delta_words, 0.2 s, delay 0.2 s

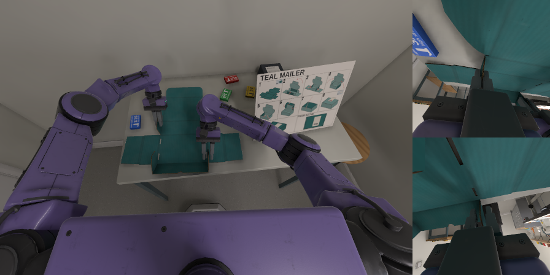R 7 626 254, -1 77 -64, 100 0 -1, 22. L -225 629 423, 2 86 -51, 100 0 3, 7. Base. Head -2 61. Camera 676, 0 88 48, 100 0 0

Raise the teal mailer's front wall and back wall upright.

R near 6 tipaway 15 ccw 1 L right 0 tipaway 0 close 7 E501500
